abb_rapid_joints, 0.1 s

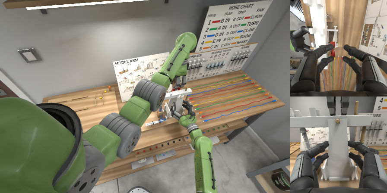R joints -17 0 15 73 102 -33 3, 624 91 145, 70 71 0, 71 -70 0, 45, tips 19 -31 146, 18 30 145, -18 35 146, -18 -35 147. L joints -5 51 32 27 56 -143 -74, 683 149 245, 0 0 -100, 70 71 0, 24, tips 18 20 147, 18 -20 147, -18 -21 147, -18 20 147. Torso joints 779. Base. Head 29 49. Camera 103 38 773, 58 32 -75, 48 -88 0
T_ROB_R: MoveAbsJ [-17.0,-0.4,15.3,73.0,102.4,-32.8,3.5], vmax, fine, tool0;
T_ROB_R: g_MoveTo 44.6;
T_ROB_R: Set_thumb [18.9,-30.7,145.6];
T_ROB_R: Set_index [18.4,29.9,145.4];
T_ROB_R: Set_middle [-18.4,34.5,146.1];
T_ROB_R: Set_ring [-18.4,-35.4,146.5];
T_ROB_L: MoveAbsJ [-4.6,51.5,31.9,27.0,56.0,-142.7,-74.2], vmax, fine, tool0;
T_ROB_L: g_MoveTo 24.2;
T_ROB_L: Set_thumb [18.3,19.9,146.5];
T_ROB_L: Set_index [18.4,-20.3,146.8];
T_ROB_L: Set_middle [-18.4,-20.6,146.9];
T_ROB_L: Set_ring [-18.4,19.6,146.5];
Set_torso [779.1];
Set_base [0.0,0.0,0.0];
Set_head [28.7,48.6];

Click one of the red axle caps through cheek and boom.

T_ROB_R: g_MoveTo 29.6;
T_ROB_R: Set_thumb [18.8,-20.5,143.4];
T_ROB_R: Set_index [18.4,12.2,140.6];
T_ROB_R: Set_middle [-18.4,11.8,140.3];
T_ROB_R: Set_ring [-18.4,-12.0,140.9];
T_ROB_L: MoveAbsJ [-4.6,51.1,31.6,27.4,55.7,-142.3,-74.5], vmax, fine, tool0;
T_ROB_L: g_MoveTo 24.0;
T_ROB_L: Set_thumb [18.3,19.8,146.5];
T_ROB_L: Set_index [18.4,-20.2,146.9];
T_ROB_L: Set_middle [-18.4,-20.3,146.8];
T_ROB_L: Set_ring [-18.4,19.7,146.6];
Set_base [0.1,0.0,0.0];
Set_head [28.8,48.6];
